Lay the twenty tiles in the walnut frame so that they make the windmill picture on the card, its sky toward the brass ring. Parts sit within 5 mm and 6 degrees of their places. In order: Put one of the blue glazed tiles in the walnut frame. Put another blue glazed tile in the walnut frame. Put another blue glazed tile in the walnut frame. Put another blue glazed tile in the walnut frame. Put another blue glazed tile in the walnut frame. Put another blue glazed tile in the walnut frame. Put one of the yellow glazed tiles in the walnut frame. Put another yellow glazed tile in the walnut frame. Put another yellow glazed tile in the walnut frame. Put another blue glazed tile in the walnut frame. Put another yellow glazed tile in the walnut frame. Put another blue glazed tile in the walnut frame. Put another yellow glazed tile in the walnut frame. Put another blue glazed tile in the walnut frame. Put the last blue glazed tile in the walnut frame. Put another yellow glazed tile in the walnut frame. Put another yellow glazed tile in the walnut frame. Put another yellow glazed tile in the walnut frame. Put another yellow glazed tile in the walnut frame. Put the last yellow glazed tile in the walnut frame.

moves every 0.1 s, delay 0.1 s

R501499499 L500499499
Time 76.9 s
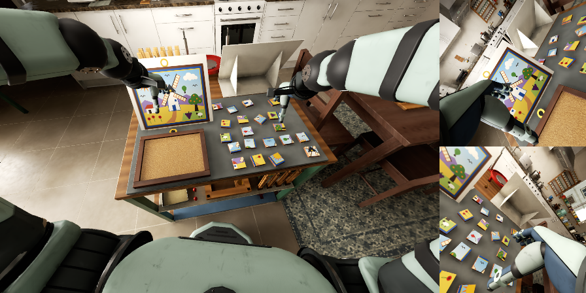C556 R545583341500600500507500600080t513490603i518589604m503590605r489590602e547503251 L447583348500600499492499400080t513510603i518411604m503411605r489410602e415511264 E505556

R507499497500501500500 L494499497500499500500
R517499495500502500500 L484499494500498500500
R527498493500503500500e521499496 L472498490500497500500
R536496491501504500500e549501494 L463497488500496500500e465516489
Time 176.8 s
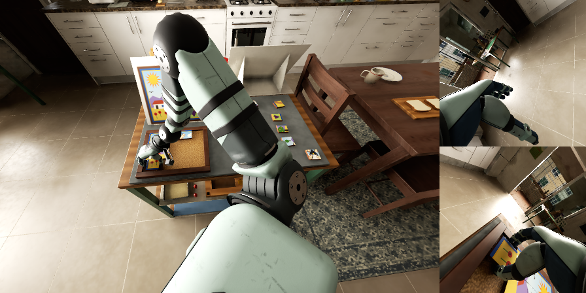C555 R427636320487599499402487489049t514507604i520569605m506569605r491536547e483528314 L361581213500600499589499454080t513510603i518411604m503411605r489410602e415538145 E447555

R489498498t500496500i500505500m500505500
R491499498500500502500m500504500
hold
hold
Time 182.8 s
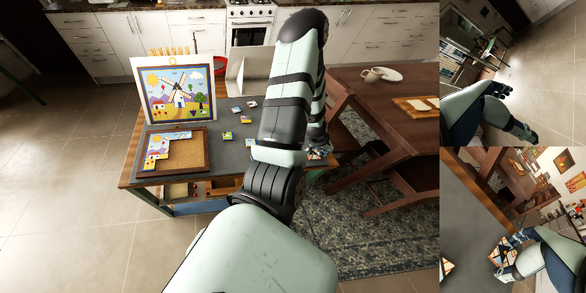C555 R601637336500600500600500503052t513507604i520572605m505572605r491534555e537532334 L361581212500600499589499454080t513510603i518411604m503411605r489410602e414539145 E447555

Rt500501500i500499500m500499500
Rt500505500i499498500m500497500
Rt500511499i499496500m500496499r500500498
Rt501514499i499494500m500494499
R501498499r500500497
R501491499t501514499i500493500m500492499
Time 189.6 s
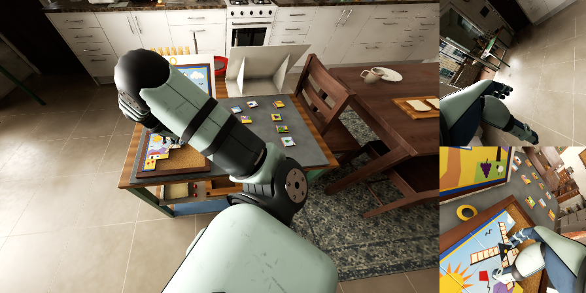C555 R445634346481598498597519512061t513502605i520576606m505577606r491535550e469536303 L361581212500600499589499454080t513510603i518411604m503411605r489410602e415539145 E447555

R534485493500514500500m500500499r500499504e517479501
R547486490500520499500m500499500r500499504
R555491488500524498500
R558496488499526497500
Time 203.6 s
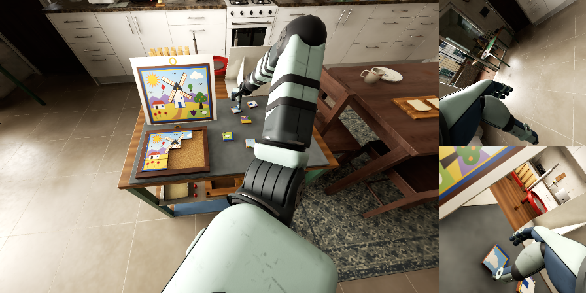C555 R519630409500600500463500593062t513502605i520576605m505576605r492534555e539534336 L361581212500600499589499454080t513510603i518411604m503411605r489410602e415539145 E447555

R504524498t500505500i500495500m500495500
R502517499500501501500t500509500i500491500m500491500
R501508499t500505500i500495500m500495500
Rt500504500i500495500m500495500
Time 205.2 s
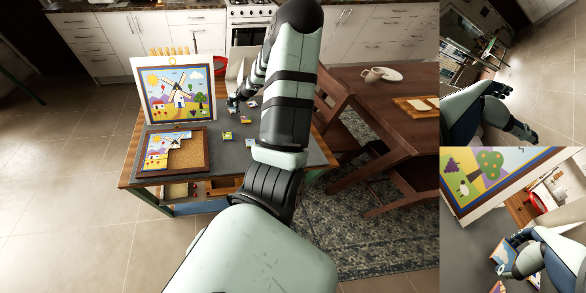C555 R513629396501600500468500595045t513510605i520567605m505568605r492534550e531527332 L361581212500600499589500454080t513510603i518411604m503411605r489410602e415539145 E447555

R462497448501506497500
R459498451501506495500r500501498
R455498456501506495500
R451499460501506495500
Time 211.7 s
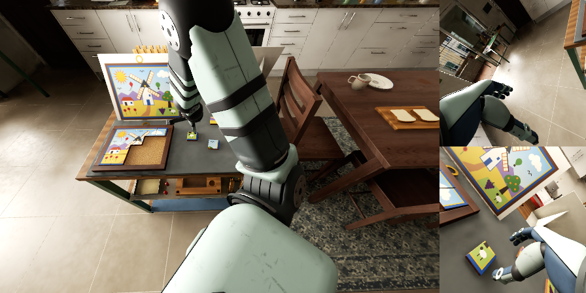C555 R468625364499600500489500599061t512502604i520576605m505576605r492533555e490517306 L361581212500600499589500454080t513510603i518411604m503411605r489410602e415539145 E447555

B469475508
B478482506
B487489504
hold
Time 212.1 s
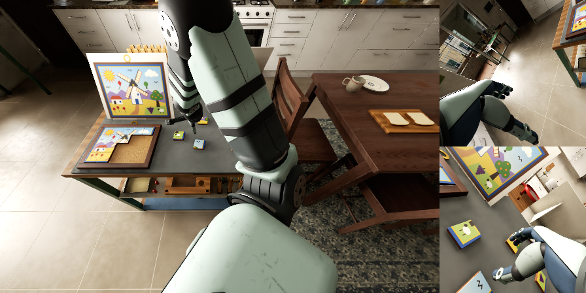C555 R467625364499600500489500599061t512502604i520576605m505576605r492533555e489517306 L360581213500600499589500454080t513510603i518411604m503411605r489410602e414539146 E447555

hold
hold
hold
hold
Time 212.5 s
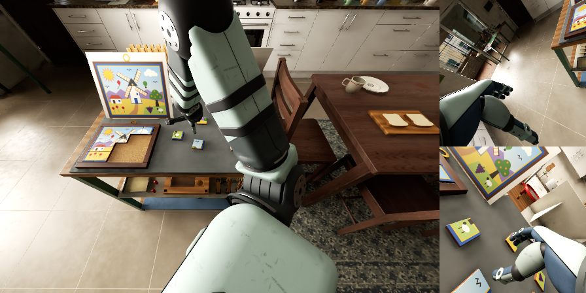C555 R468625364499600500489500599061t512502604i520576605m505576605r492533555e491517306 L361581213500600499589499454080t513510603i518411604m503411605r489410602e415539146 E447555

hold
hold
hold
E501500
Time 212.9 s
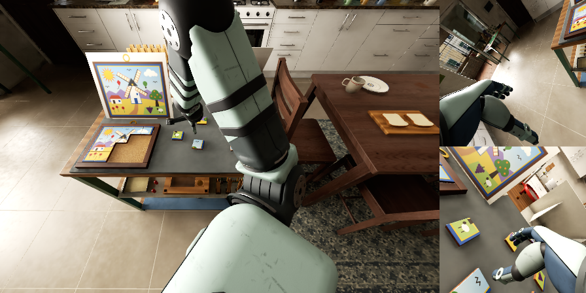C555 R468625364499600500489500599061t512502604i520576605m505576605r492533555e490517306 L361581212500600499589500454080t513510603i518411604m503411605r489410602e415539145 E447555

E514500
E541500
E569500
E585500
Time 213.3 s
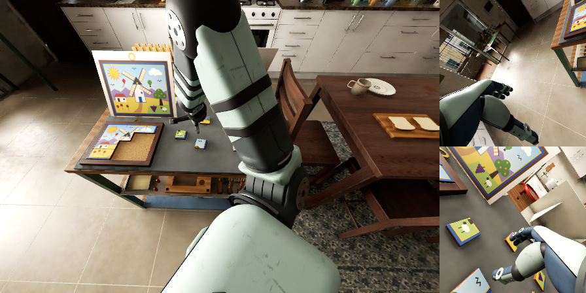C555 R475625365499600500494500600061t512502604i520576605m505576605r492533555e495517306 L360581219500600499586499449080t513510603i518411604m503411605r489410602e411539150 E450555

E579500
E552500
hold
hold
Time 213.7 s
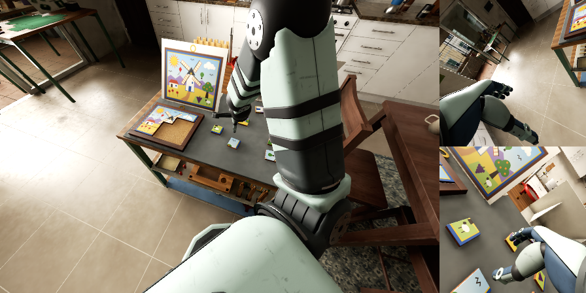C555 R519625365499600501526500597061t512502604i520576605m505576605r492533555e519517303 L364581263500600499566499425080t513510603i518411604m503411605r489410602e390539181 E468555

hold
hold
hold
hold
R509501508500499500500
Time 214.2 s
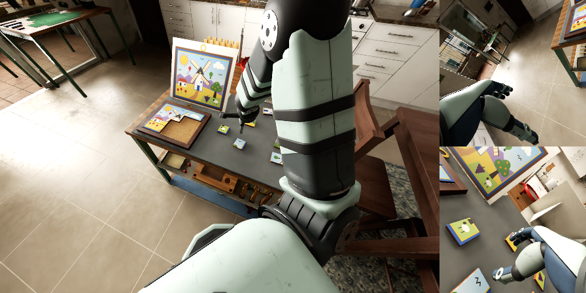C555 R523625364499600501529500596061t512502604i520576605m505576605r492533555e521517303 L365581268500600499563499422080t513510603i518411604m503411605r489410602e388539184 E470555

R519502518500498500500
R529503529500497500500
R536504536500497501500
R542505542500496501500
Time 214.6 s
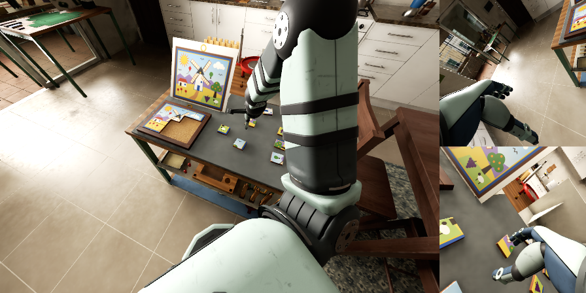C555 R531626373500600500526500597061t512502604i520576605m505576605r492533555e527519307 L365581268500600499563499422080t513510603i518411604m503411605r489410602e389539185 E470555

R545505545500496500500
R546505546500496500500
R545504545500496500500
R541503540500496500500
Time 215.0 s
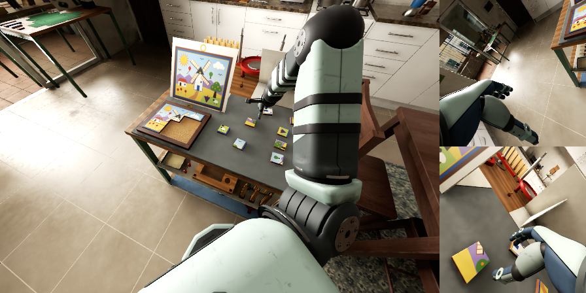C555 R550628392500600500520500598061t512502604i520576605m505576605r492533555e541527317 L365581267500600499563499422080t513510603i518411604m503411605r489410602e388539184 E470555

R534502533501497500500
R523502523501498500500
R515501515
R508500507
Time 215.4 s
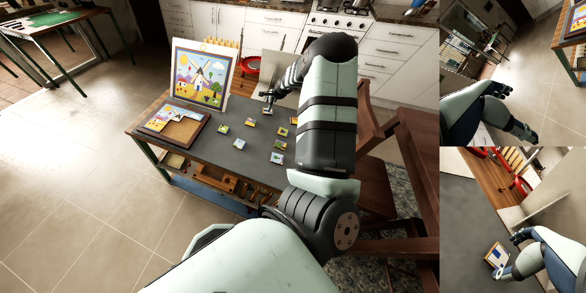C555 R562629405500600499515501599061t512502604i520576605m505576605r492533555e549537324 L365581267500600499563500422080t513510603i518411604m503411605r489410602e388539184 E470555

R503500503
R501500500
hold
hold
hold
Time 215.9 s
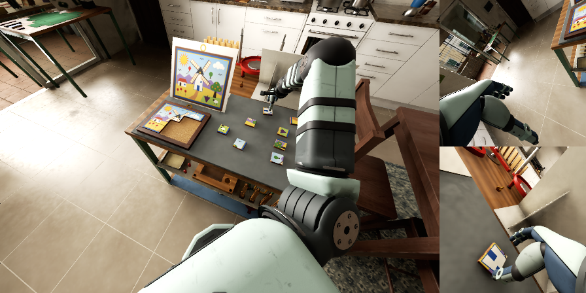C555 R563629406500600500515500599061t512502604i520576605m505576605r492533555e551539325 L365581267500600499563499422080t513510603i518411604m503411605r489410602e388539184 E470555

hold
R499498499
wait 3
R499512497
R499524495500499500500t500502500i500498500m500498500
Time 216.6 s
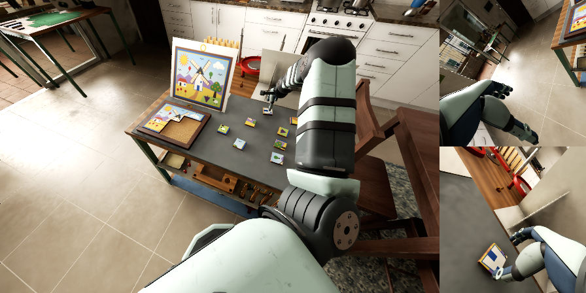C555 R563629406500600500515500599061t512502604i520576605m505576605r492533555e551539325 L365581267500600499563499422080t513510603i518411604m503411605r489410602e388539184 E470555

R499525496t500505500i500494500m500495500
R500518498t500509500i500495500m500491500
R500508499t500505500i500495500m500495500
R500502499t500504500i500495500m500495500
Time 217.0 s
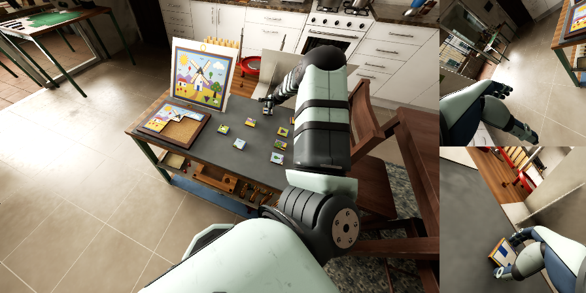C555 R563638405500600500514500599053t513506605i520572605m505572605r492533555e551544327 L365581267500600499563499422080t513510603i518411604m503411605r489410602e388539184 E470555

Rt500499500i500495500m500499500
Rt500504500i500499500m500498500
Rt501510499i499498500m500496499r500500498
Rt501515499i499496500m500494499
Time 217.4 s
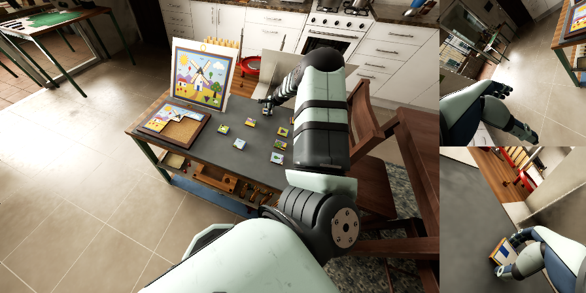C555 R563639405500600500514500599048t512507605i520568605m505569605r492533555e551544327 L365581267500600499563499422080t513510603i518411604m503411605r489410602e388539184 E470555

R501498499t501513499r500500497
R501491499t500514498i500493499m500492498
R498482499i500492499r500500498
R485477493500496500500r500500498
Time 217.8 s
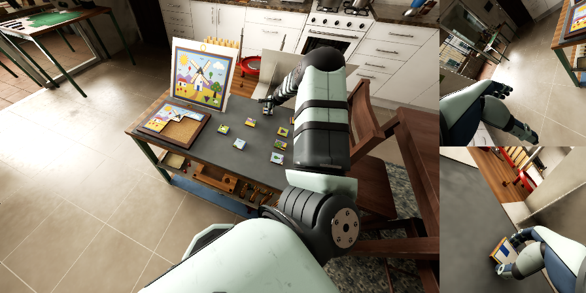C555 R563638405500600500514500599045t513510605i520569605m505568605r492533553e551544327 L365581267500600499563499422080t513510603i518411604m503411605r489410602e388539184 E470555

R471477485500491500500r500500498
R457481479501486500500
R448487476500483500500i499494500m500493499r500500498
R443493475500481500500
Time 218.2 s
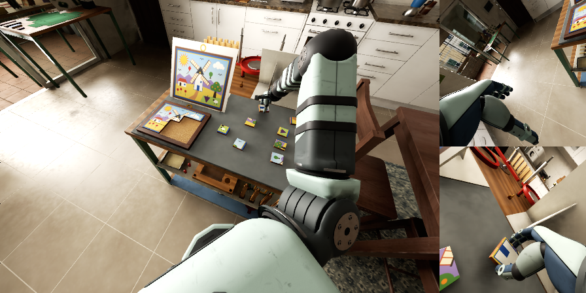C555 R552629401500600500503500600045t512510604i520568605m505568605r492533551e547534322 L365581267500600499563499422080t513510603i518411604m503411605r489410602e388539184 E470555

R441498476500481500500
R441499477500481500500r500501498
R440499478500481500500
R440498480500481501500
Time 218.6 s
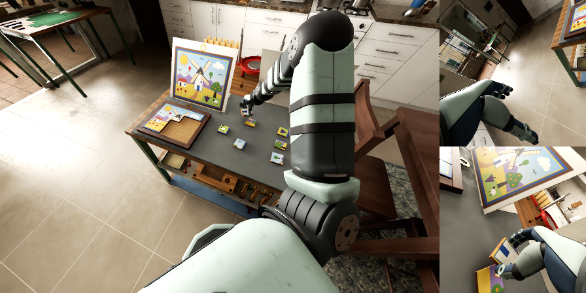C555 R528628391500600500476500597045t512510604i520568606m505568605r492534549e538528318 L365581267500600499563499422080t513510603i518411604m503411605r489410602e388539184 E470555

R440499482499481501500
R440499484499481500500t501513499r500501499
R439499486500481500500
R438499487501481500500
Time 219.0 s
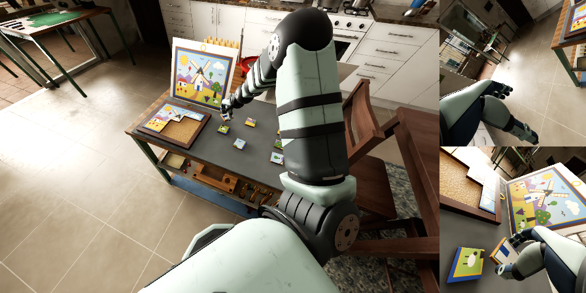C555 R502628383500600500450500587045t512510604i520568606m505568605r492535547e528528316 L365581267500600499563499422080t513510603i518411604m503411605r489410602e388539184 E470555

R439499488500481501500
R438499491500481501500
R439499493500481501500
R438499494500481500500
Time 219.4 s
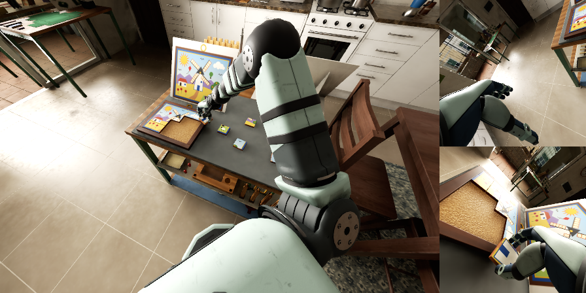C555 R476628378500600500428500570045t513510604i520568606m505568605r492535547e517531316 L365581267500600499563499422080t513510603i518411604m503411605r489410602e389539184 E470555

R439500495500482500500
R447502497500484501500
R457505498500487501500
R470508500500491501500
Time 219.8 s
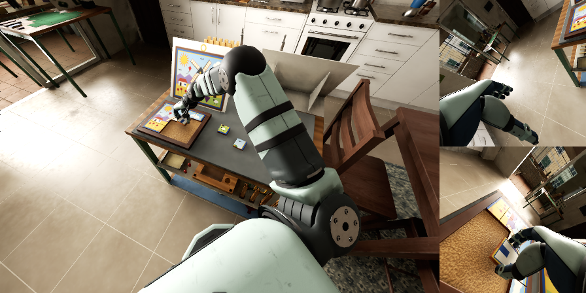C555 R450629376500600499412501548045t513510604i520568606m505568605r492535547e508541317 L365581267500600499563499422080t513510603i518411604m503411605r489410602e389539184 E470555

R481509500501494501500
R492506500
R498503499
hold
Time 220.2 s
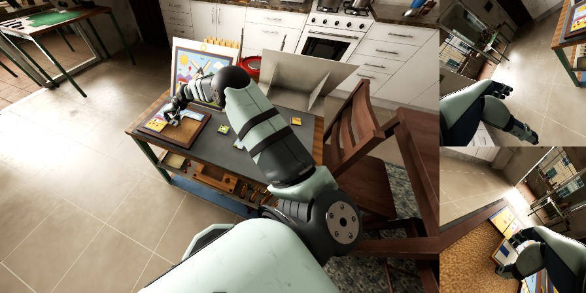C555 R440632375500600500408500539045t513510604i520568606m505568605r492535547e504550319 L365581267500600499563499422080t513510603i518411604m503411605r489410602e389539184 E470555

hold
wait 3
R503499500
hold
hold
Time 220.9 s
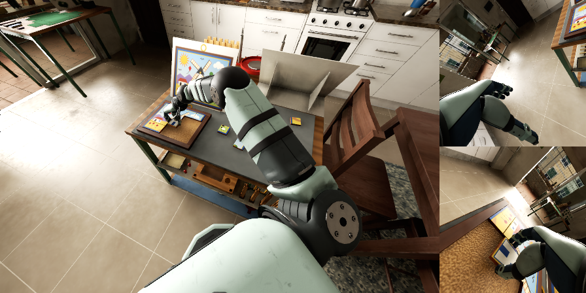C555 R441633375500600500408500539045t513510604i520568606m505568605r492535547e504550319 L365581267500600499563499422080t513510603i518411604m503411605r489410602e389539184 E470555

hold
R501501498498498500500
R500503496497496500500
R500506497
R501508499
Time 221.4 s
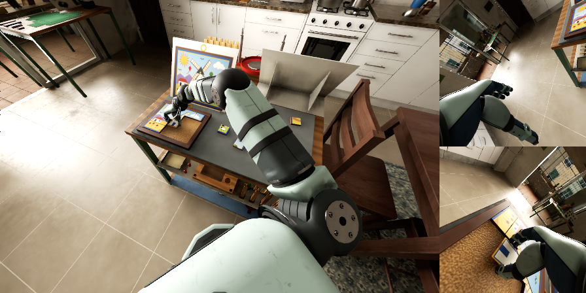C555 R440634375500600498407501536045t513510604i520568606m505568605r492535547e504551320 L365581267500600499563499422080t513510603i518411604m503411605r489410602e389539184 E470555

R502508501
R503506503t501510499i500495499m500494499r500501500
R502503503t500503500i500498500m500498500r500501500
R502500502501500501500t499500500i500501500m500501500r500499500
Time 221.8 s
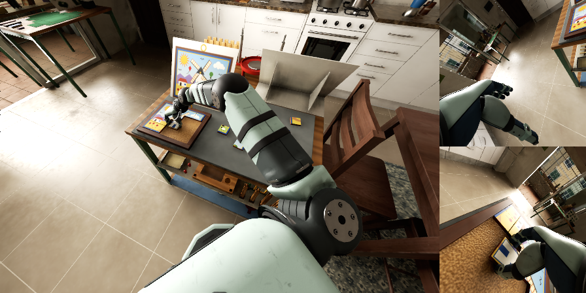C555 R440637375500600497407501536045t513510605i520568605m505568605r492536547e504554321 L365581267500600499563499422080t513510603i518411604m503411605r489410602e389539184 E470555

R503497500505501507500t499500500r500499500
R503495499508502513500t499500500i500501500m500501500
R497495501507502513500t499499500i500501500m500501500
R491496503504500509500t499497500i500503500m500503500
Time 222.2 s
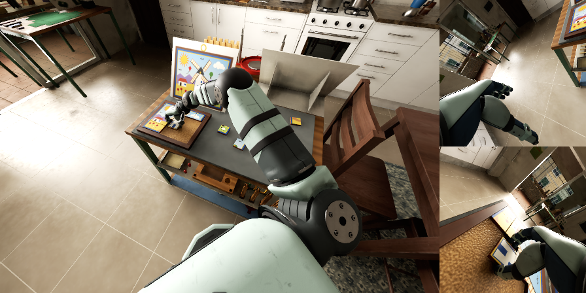C555 R440636376488599505408487537048t513508605i520569606m505569605r492535547e506552321 L365581267500600499563499422080t513510603i518411604m503411605r489410602e389539184 E470555

R490498504502500505500t500496500i500504500m500504500
R492499504
hold
hold
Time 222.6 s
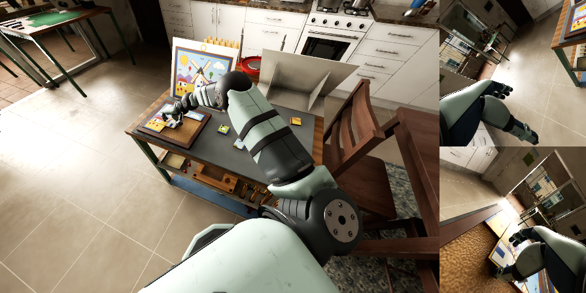C555 R436635377482598507409481537056t513504605i520573606m505573605r492535547e506554322 L365581267500600499563499422080t513510603i518411604m503411605r489410602e389539184 E470555

hold
R504496498t500498500i500503500m500504500r500499504
R509492496r500498505
R521486491r500498505
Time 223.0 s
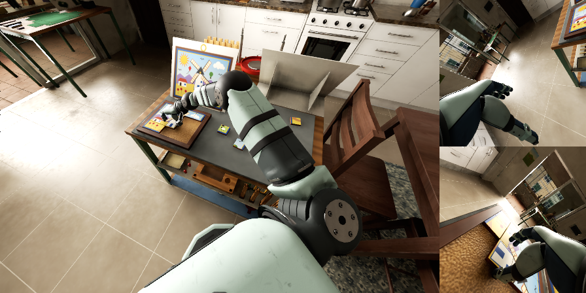C555 R436634377482598507409481537059t513503605i520575606m505575605r492534548e506554322 L365581267500600499563499422080t513510603i518411604m503411605r489410602e389539184 E470555

R534482486r500500505
R548484480500499499500
R557490476r500501503
R561496475499499498500
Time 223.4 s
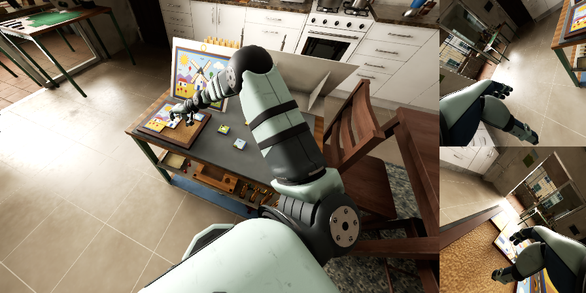C555 R452628371483598507409481537062t513501605i520576606m506577605r492534554e512541320 L365581267500600499563499422080t513510603i518411604m503411605r489410602e389539184 E470555

R561499476498499497500t500501500r500500501
R562500476498499496500
R562500476498499496500
R562500475497499495500
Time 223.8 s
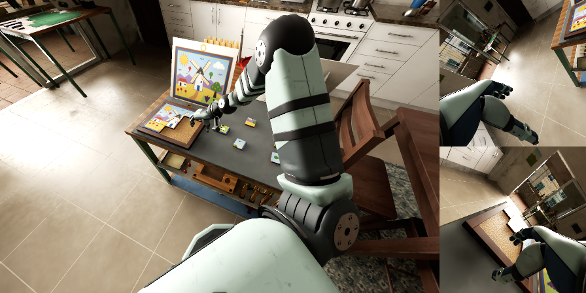C555 R477628362486599506408485536062t513502604i520576606m506577605r492534555e524529317 L365581267500600499563499422080t513510603i518411604m503411605r489410602e389539184 E470555

R562501475497499495500
R561501476497498495500
R562501476497499494500
R561500477498499495500
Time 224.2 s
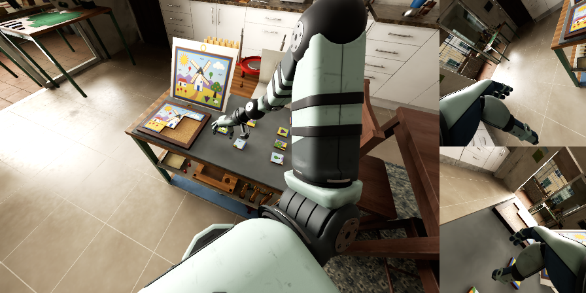C555 R503628352493600503407493536061t513502604i520576606m506577605r492534555e537523314 L365581268500600499563499422080t513510603i518411604m503411605r489410602e388539184 E470555

R561500476498499495500e525493492
R561500476e525495492
R561500477499499497500e528497492
R561501477e532500492
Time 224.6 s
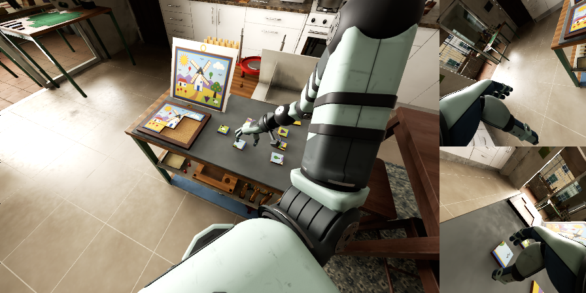C555 R529628342499600501406499535061t513502604i520576606m506577605r492534555e548520310 L365581268500600499563499422080t513510603i518411604m503411605r489410602e388539184 E470555

R560501477
R553502479499500500500e526506496
R544503483e515509504
R531503489e509509506
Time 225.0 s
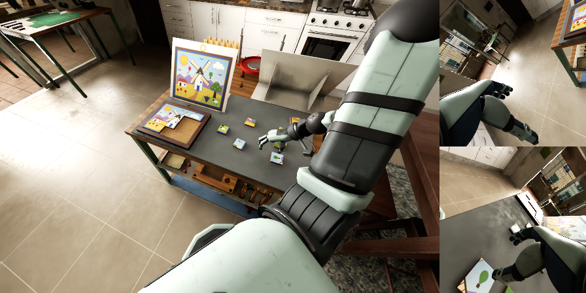C555 R552628333500600500406500535061t513502604i520576606m506577605r492534555e561520307 L365581268500600499563500422080t513510603i518411604m503411605r489410602e388539185 E470555

R520503493e507506503
R512501496
R506500497
hold
